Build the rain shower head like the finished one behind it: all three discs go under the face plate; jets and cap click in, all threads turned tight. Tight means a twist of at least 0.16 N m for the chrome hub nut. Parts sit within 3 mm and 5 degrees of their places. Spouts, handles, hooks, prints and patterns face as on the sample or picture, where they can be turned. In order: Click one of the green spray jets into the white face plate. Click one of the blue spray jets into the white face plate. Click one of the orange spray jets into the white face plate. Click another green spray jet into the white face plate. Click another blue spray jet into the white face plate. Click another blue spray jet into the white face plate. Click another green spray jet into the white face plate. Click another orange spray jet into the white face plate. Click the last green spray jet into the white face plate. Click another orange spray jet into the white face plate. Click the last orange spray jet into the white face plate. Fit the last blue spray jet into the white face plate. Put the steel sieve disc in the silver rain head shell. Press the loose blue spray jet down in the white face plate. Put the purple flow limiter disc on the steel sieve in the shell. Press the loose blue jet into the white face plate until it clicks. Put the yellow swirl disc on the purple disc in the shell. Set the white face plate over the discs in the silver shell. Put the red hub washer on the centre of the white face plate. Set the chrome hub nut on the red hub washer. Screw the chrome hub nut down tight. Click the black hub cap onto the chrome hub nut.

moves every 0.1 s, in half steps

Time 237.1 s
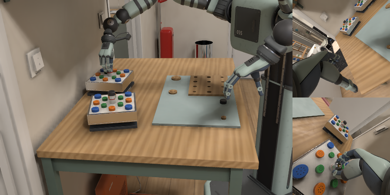C524 R449615595500600500475500403025t513520605i520558606m505557605r492534555e516538638 L564596463500600500600500497081t513510603i518411604m503411605r489410602e589503503

R504498499500534500500t500510497i499496498m500497498r500500498
R506496497500576500500t500512497e520458517
R506496497500600500500t501509498i499497500r500500497
R504496499501608501500t502510498i499496500m500496499
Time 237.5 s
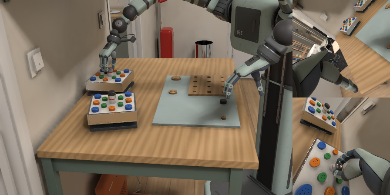C524 R449615595501600500425500434023t512522604i520558605m505558605r492534552e520530641 L564596463500600500600500497081t513510603i518411604m503411605r489410602e589503503

R503496497501608501500t502511497i499495499m500494498r500500498
R503496497501606501500t502512497i499493498m500493498r500500498
R501496499501606501500t502514496i499493498r500500498
R501496499501606501500r500500498
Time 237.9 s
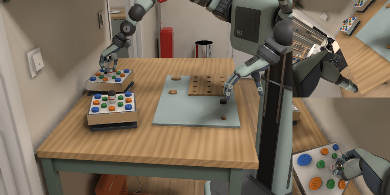C524 R449615594501600500400501507022t512523604i520557605m505558605r492534550e520525629 L564596463500600500600500497081t513510603i518411604m503411605r489410602e589503503

R501496499501608501500r500500498
R500496500501606501500t503515496i499492498m500491497r500501498
R501496499500596503500t502509498i500496499m500495498r500500499
R501496499499568501500t500501500i499500500m499500500r500500501
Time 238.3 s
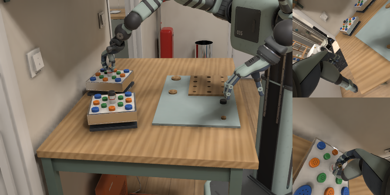C524 R449615594500600500430500572023t512522604i520557605m505558605r492534548e519534606 L564597463500600500600500497081t513510603i518411604m503411605r489410602e589503503

R503496500500520500500t500499500i500501500m500501500e497530475
R504496501500462500500i500501500m500501500
R504498504499422499500t500499500i500501500
R506498506499404499500t500499500i500502500m500501500
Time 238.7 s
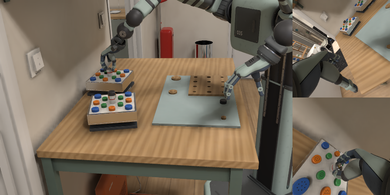C524 R449615594500600500411500545026t512520604i520559605m505560605r492534549e518531613 L564596463500600500600500497081t513510603i518411604m503411605r489410602e589503503

R504500504499400499500t500498500i500502500m500501500
R501502501499400499500
R501502501499400499500t500499500
R501500501500398500500t500499500r500500501
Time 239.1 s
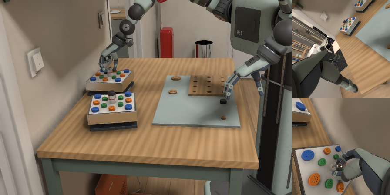C524 R450615594501600500404501472029t512519604i520560605m505561605r492534549e520526633 L564596463500600500600500497081t513510603i518411604m503411605r489410602e589504503

R501498501499398501500r500499503e497526559
R500498503497398500500t501498500i500501500r500500505
R500498503499398499500t501502500i500499500m500498500r500500505
R500498500500398500500t501504500i500496500m500495500
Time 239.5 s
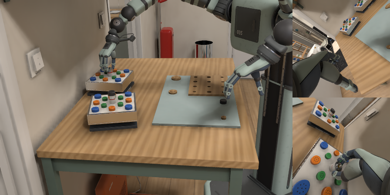C524 R449615594500600500442500418030t512518604i520561605m505560605r492534554e519532641 L564596463500600500600500497081t513510603i518411604m503411605r489410602e589503503

R501500501500416500500
R503500500500468500500t500500501i500501500m501500500
R506498500500524500500t500505499i500499500m500499499
R507496499500570500500t501512497i499496499m500496498r500500498
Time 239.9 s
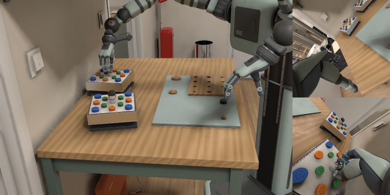C524 R449615595500600500460500409024t512521604i520558605m505557605r492534555e517536640 L564596463500600500600500497081t513510603i518411604m503411605r489410602e589503503

R507496499500596500500t502517495i499493498m499493497
R506496497501606501500t503515496r500500497e516462496
R504496496501606501500t504515496i499492498m500491497
R504496496501608501500r500500498
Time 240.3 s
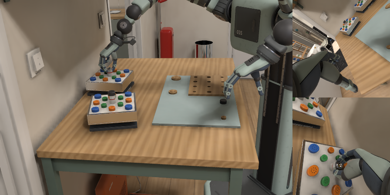C524 R449616595501600500407501463021t511523604i520558605m505556604r492534552e520528639 L564596463500600500600500497081t513510603i518411604m503411605r489410602e589503503

R504496496501608501500m500492498r500500498
R503496494500608503500r500500498
R501494496500608503500
R501494496501608501500r500500498
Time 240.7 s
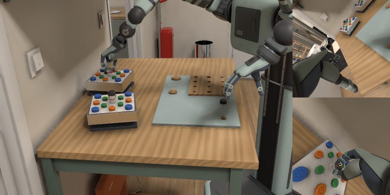C524 R449616595501600500409501541021t512522604i520557605m505556605r492534550e519528620 L564596463500600500600500497081t513510603i518411604m503411605r489410602e589503503

R500496494501600501500
R501494496500574503500
R501494496500546503500t504516495r500501499
R501496496499522501500
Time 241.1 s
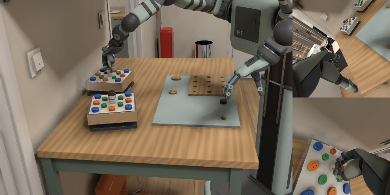C524 R449616594500600500438500579021t511523604i520557605m505556605r492534548e518539602 L564596463500600500600500497081t513510603i518411604m503411605r489410602e589503503

hold
Rm500492497r499501499
hold
Rt503510498i499495499m500495498
R501494496500504500500t501502500i500499500m500499500r501499500
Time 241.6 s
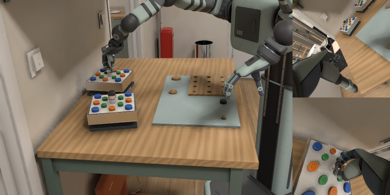C524 R449616594500600500439500579021t511523604i520557605m505556605r491536547e518540601 L564596463500600500600500497081t513510603i518411604m503411605r489410602e589503503

R500494497500498500500t500499500i500501500m500501500r501499501
R501496499500470500500e501468527
R503498500499446501500t501500500i500501500
R504498501499430501500t501499500i500501500m500500499
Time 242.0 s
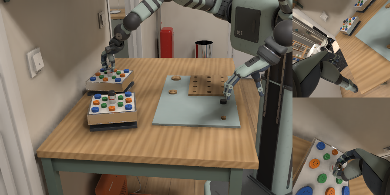C524 R449615594500600501425500566026t511521604i520559605m504559606r492535548e519534607 L564597463500600500600500497081t513510603i518411604m503411605r489410602e589503503

R504498501499418499500t500497500i500503500m500502500
R504500501499410499500
R503500503499408499500i500501500m500501500
R503498503499408499500t501499500i500499500m500501500r500500502
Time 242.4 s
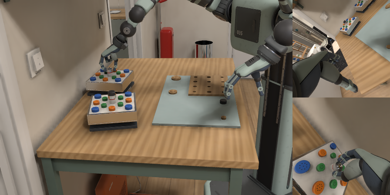C524 R450615594500600500400500506030t511518604i520562605m505561606r492535548e520525626 L564596463500600500600500497081t513510603i518411604m503411605r489410602e589503503

R501498501497408500500t501499500r500499503
R501498501499408501500
R500498503500406500500r500500503
R499498501500406500500t501503500i500498500m501496500r500500505
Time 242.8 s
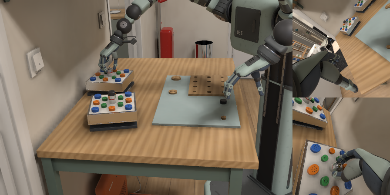C524 R450615594500600500420500441031t512518604i520560605m505561606r492534551e521527639 L564596463500600500600500497081t513510603i518411604m503411605r489410602e589503503

R501500501499406499500t501505500i500496500m501494499
R501498501499432501500i500496500
R503500503499482501500t501505499i500498500
R506500500500534500500t501515496i499494498m500494497r500500498
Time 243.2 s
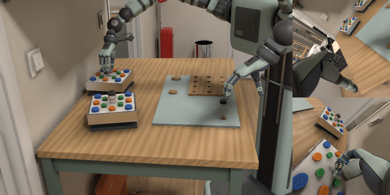C524 R449615595500600500455500411025t513520605i520558605m506557605r492534556e518533640 L564596463500600500600500497081t513510603i518411604m503411605r489410602e589503503

R507498499500570500500t502524492i499489497m499489496
R504498499500590500500t503524491i499488496m499488495r500500497
R503498497500596500500t503524491i498487496m499486495e506476472
R503498497501596501500r500500498
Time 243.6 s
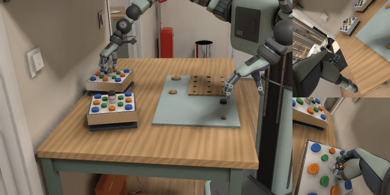C524 R449616595500600499416500446021t512523604i520557605m505558605r492534553e521527638 L564596463500600500600500497081t513510603i518411604m503411605r489410602e589503503

R501496499501594501500r500500498
R501496499501596501500r500500498
R501496499501596501500t503522492i499489497m500487495r500500498
R501496499500596500500t503521492r500500498
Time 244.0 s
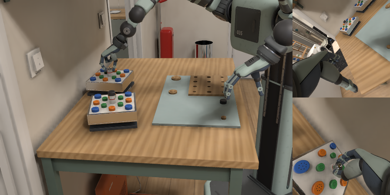C524 R449616594500600500403500524021t512523604i520556605m505557605r492534550e520526621 L564596463500600500600500497081t513510603i518411604m503411605r489410602e589503503

R500496500500596500500t503520493i499490498m500488496r499500498
R501496499501584501500t501512497i499495499m500493498r500500499
R501496499501562501500t500502500i499500500m500499500r500500501
R503496500499520501500t501500500i500501500m500501500
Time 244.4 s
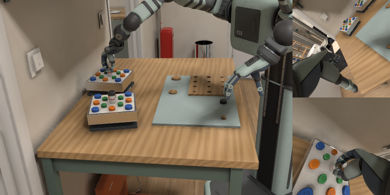C524 R449615594500600501434499575023t511522604i520557605m505558606r492534549e519537602 L564596463500600500600500497081t513510603i518411604m503411605r489410602e589503503

R504498501499462499500t501500500i500501500e494476548
R504498504499422499500t501499499i500501499m500500499
R504498504499408499500t500499500i500501500
R504498504499404499500t500497500i500503500m500503500
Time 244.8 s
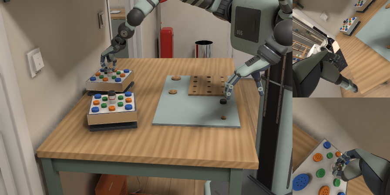C524 R449615594500600500407500538026t512520604i520559605m505560605r492534550e519529617 L564596463500600500600500497081t513510603i518411604m503411605r489410602e589503503

R503500503499404499500i500503500m500503500
R503500500497404500500
R501500501499404501500t500498500m500500499r500500501
R500498503500404500500t501503500i500498500m501497500r500500506
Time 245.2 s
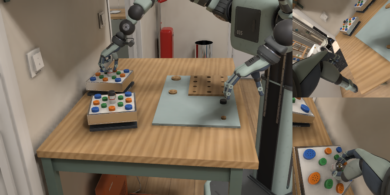C524 R450615594500600500403500476031t512518604i520561605m505562605r492534550e521526636 L564596463500600500600500497081t513510603i518411604m503411605r489410602e589503503

R500498503499404499500t501504500i500496500m501496500
R501498504500424500500m500496500
R501498501499476501500t500501500i500496500m500495500r500500501
R503500500500530500500t500498500i500496500m500501500
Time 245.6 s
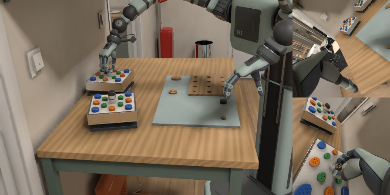C524 R449615595500600500432500426025t513521604i520558605m505558605r492534556e520530641 L564596463500600500600500497081t513510603i518411604m503411605r489410602e589503503

R504498499500572500500t500507499i499498500m500498499r500500499e504484484
R504498499500594500500t501517495i498494498m500493497r500500498
R503498500501600501500t502521493i498492497m499489496r500500497
R501498499501592501500t504519494i499490497
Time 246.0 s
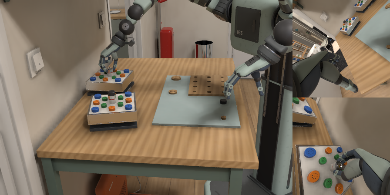C524 R450616594500600500402500481022t511523604i520557605m505558605r492534554e520526634 L564596463500600500600500497081t513510603i518411604m503411605r489410602e589503503

R501496499501568501500t505520493i499489497m499489496r500500498
R501496499501542501500t505523492i498488497m500488496r500500498
R503496500500518500500t506523492r500500498
Rr500500498
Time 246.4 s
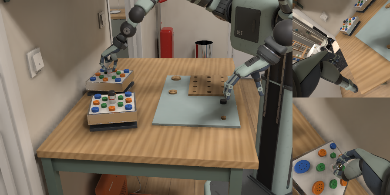C524 R450615594500600500401500515021t509523604i520556605m505558605r492534551e520526624 L564597463500600500600500497081t513510603i518411604m503411605r489410602e589503503

Rt508523491r500500498
hold
R503496500500506500500r500501498
R501496499500518500500
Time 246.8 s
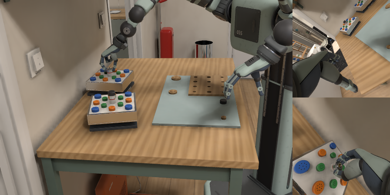C524 R450615594500600500401500517021t510524604i520557605m505558605r492534549e520527624 L564596463500600500600500497081t513510603i518411604m503411605r489410602e589503503

R501498499500530500500
R501496499499536501500
R501496499500536500500t509523492i498488496r500501499
R503496500500534500500
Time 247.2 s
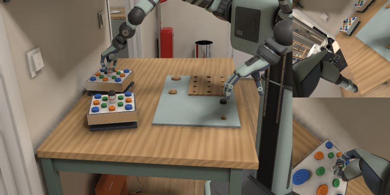C524 R449616594500600500407500537021t509523603i520556605m505558605r492535548e519529617 L564596463500600500600500497081t513510603i518411604m503411605r489410602e589503503

R503496500501528501500
hold
R503496503500504500500t510523491
Rt505521491m499487494
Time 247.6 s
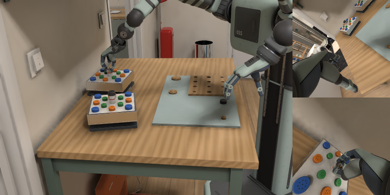C524 R449615594500600500414500550020t515525604i520555605m505558605r492536547e519530613 L564597463500600500600500497081t513510603i518411604m503411605r489410602e589503503

hold
R503498503500506500500t502521492
R503496503500520500500
R503496503500530500500
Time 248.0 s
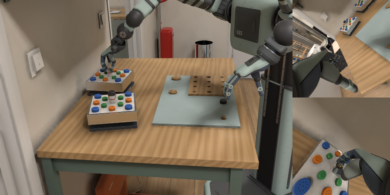C524 R449615593500600500417500555019t514525603i520555605m504558605r492536547e518532611 L564596463500600500600500497081t513510603i518411604m503411605r489410602e589503503

R504496504501536501500
R504496504501538501500
R506496506500536500500
R506496506500528500500i498492497m500485494
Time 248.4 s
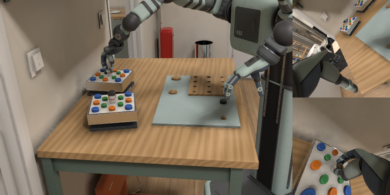C524 R449616593500600500434500575019t511525603i520554604m505559605r492536547e518538603 L564597463500600500600500497081t513510603i518411604m503411605r489410602e589503503

R506496506501516499500
hold
hold
R508496506500506500500t507518494i498493498m499487495
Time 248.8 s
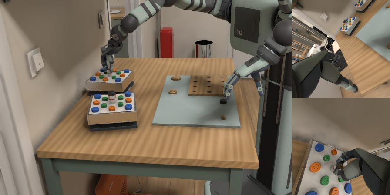C524 R449616593500600500438500579019t510525603i520554604m506560605r492536547e519540600 L564597463500600500600500497081t513510603i518411604m503411605r489410602e589503503

R508496506500502500500t503508498i499497499m500494498
R507496507501474501500t500499500i500501500m500499500
R508496508500442500500m499500500e500444562
R508498508500426500500m500501500
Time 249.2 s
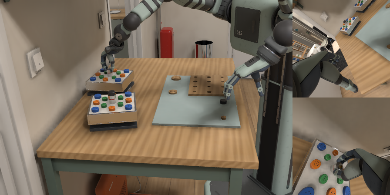C524 R449615593500600500429500570022t511523604i520555605m506560605r492536547e519534607 L564597463500600500600500497081t513510603i518411604m503411605r489410602e589503503

R507500507500422500500t499500500i500500499m500501500
R503500506499422499500t499499500i500500499m500503500
R501500501499426499500t499498500i499500500
R503500500500454500500t500498499i499500500m500501500
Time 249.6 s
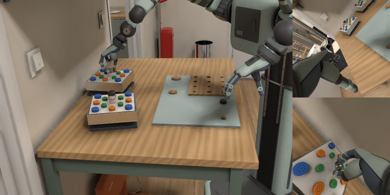C524 R449615594500600500401500514028t510521604i520559604m505563605r492536547e520525623 L564596463500600500600500497081t513510603i518411604m503411605r489410602e589503503

R503498500500484500500m500499500
Rm500498500
Rt500501500
Rt502499502i500501501r500498508
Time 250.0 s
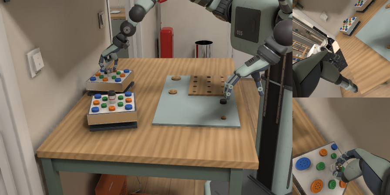C524 R449615594500600500400500506028t510520603i520559604m505562605r492536547e520525625 L564597463500600500600500497081t513510603i518411604m503411605r489410602e589503503

Rt502502502i500498501m500496500
Rt502503501i500497501m500495500
Rt501505500i500495500m500495500
Rt501505499i500497499m500498499
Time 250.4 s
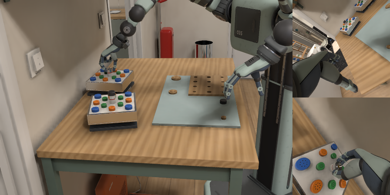C524 R449615594500600500400500507024t512521605i520557606m506559606r492534555e520525625 L564596463500600500600500497081t513510603i518411604m503411605r489410602e589503503

Rt501514496i499494498m500494497r500500498
Rt502522493i498490497m499490496
Rt503524492i498489497m499489496r500500497
Rt503524491i498488496m499487495
Rt504525490i499487496m500486495r500500498
Rr500500498
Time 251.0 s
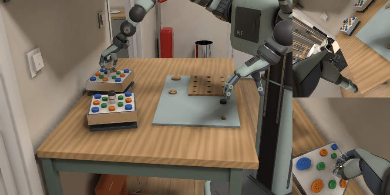C524 R450615594500600500400500506021t512524604i520556605m505558605r492534552e520525625 L564596463500600500600500497081t513510603i518411604m503411605r489410602e589503503

R501498501500508500500r500500498
R501498501500518500500t503525490r500500498
R501498501500526500500
R501498501500530500500r500501498
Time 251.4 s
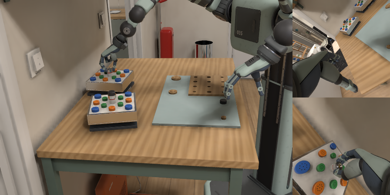C524 R449615594500600500402500518021t510524604i521555605m506559605r492534549e520526622 L564596463500600500600500497081t513510603i518411604m503411605r489410602e589503503

R503498503500532500500
R503498503500532500500t508525490
R503498503500530500500
R503498503501526501500t511524491i497490497r499501499
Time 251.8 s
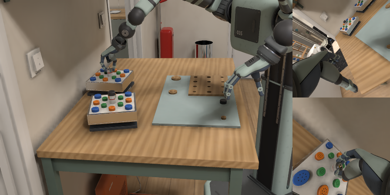C524 R449615593500600500408500540020t507524604i522554605m506559605r492535548e520528615 L564597463500600500600500497081t513510603i518411604m503411605r489410602e589503503

R503498503501518501500
R503498503500508500500t513522492i496491497
Rm499486495r500501500
Rt514521493
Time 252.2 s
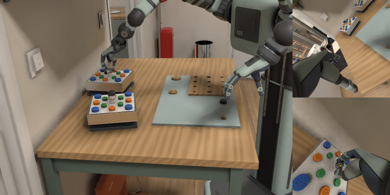C524 R449615594500600500411500546020t508524604i521556605m506558605r491536547e519529613 L564596463500600500600500497081t513510603i518411604m503411605r489410602e589503503

R503498500500502500500m499489496
R501498499500512500500
R500498497500522500500
R500498497499528501500t512523491i498488496
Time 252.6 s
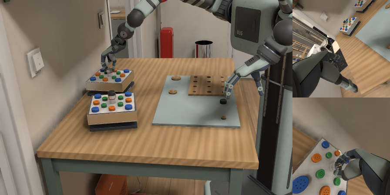C524 R450615594500600500414500551021t509524604i520557605m505557605r491536547e519530611 L564596463500600500600500497081t513510603i518411604m503411605r489410602e589503503

R500498497499530501500
R500498497500528500500
R500498497500524500500t515524491i497488497
R501498496500516500500
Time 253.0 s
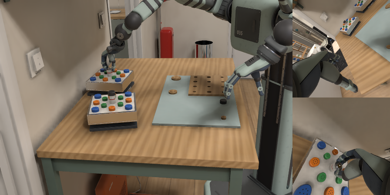C524 R449615594500600500427500569020t507524604i521556605m506557605r491536547e519535605 L564596463500600500600500497081t513510603i518411604m503411605r489410602e589504503

Ri497487496m499488495
R501498499
Rt516522492i497488496m499489496
Rt513517495i498491497m499492497
R501496499t505506499i499497499m500497499
R501494499t500499500i500501500m501500500
Rm501501500
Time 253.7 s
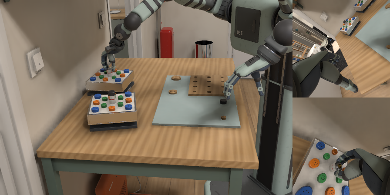C524 R449615594500600500429500570022t506523604i521557605m505558605r491536547e519535604 L564596463500600500600500497081t513510603i518411604m503411605r489410602e589504503

R503492497t501500500i500501500
R503482500t501500500i500501500m500501500
R503474500500498500500t501498500i500503500m500502500
R511468497500490500500t502493500i500506500m500506500r500499502
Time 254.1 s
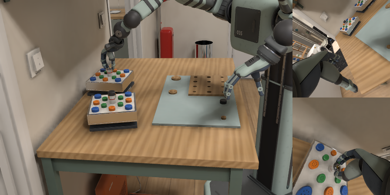C524 R449612593500600500429500570026t507522604i521559605m506560605r491536547e520533604 L564596463500600500600500497081t513510603i518411604m503411605r489410602e589503503

R523470494500482500500t504497500i499501500m500501500r500498505
R544480484500474500500t504496500i499503500m500503500r500498506
R564492476500468500500t503498501i499501500m500501500r500499505
R576500469500464500500t502498501m500501500r500499503
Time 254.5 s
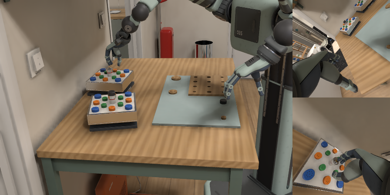C524 R458608590500600500417500556035t511516604i520563605m506564606r491534553e523523610 L564596463500600500600500497081t513510603i518411604m503411605r489410602e589503503

R582504466500464500500t502499500m500499500r500500502
R581508465500464500500
R582510463499464499500e509482514
R583512465499464499500
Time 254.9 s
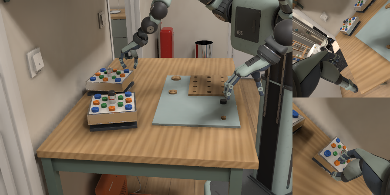C524 R475610581500600500405500531035t513516604i520563605m506564605r491534555e527516615 L564596463500600500600500497081t513510603i518411604m503411605r489410602e589503503

R582512466500464500500
R582512466500464500500
R582512463500466500500
R582514463499466499500
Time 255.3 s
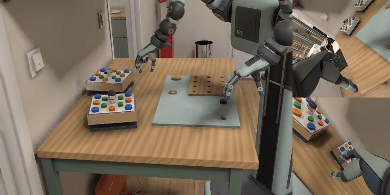C524 R493612573499600500400499504035t513515604i520563605m506564605r491534555e529513613 L564596463500600500600500497081t513510603i518411604m503411605r489410602e589503503

R581514465499464499500
R582516466501464499500
R582516466501464499500
R581516465500464500500
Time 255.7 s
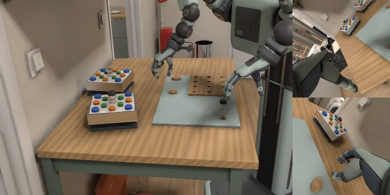C524 R511616565500600501403500477035t513515604i520563605m506563605r491534555e532512607 L564596463500600500600500497081t513510603i518411604m503411605r489410602e589503503

R581516465499464499500e507510465
R581516465499464499500e507512462
R581516465500464500500e511512455
R582518466500464500500
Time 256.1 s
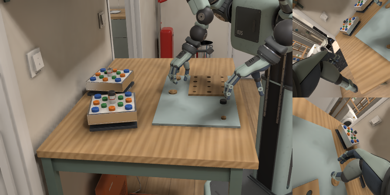C524 R528620557500600500412500452035t513515604i520563605m506563605r491534555e535514597 L564596463500600500600500497081t513510603i518411604m503411605r489410602e589503503

R582518466500464500500
R579516466499466499500
R579518466499464499500
R579520466500464500500
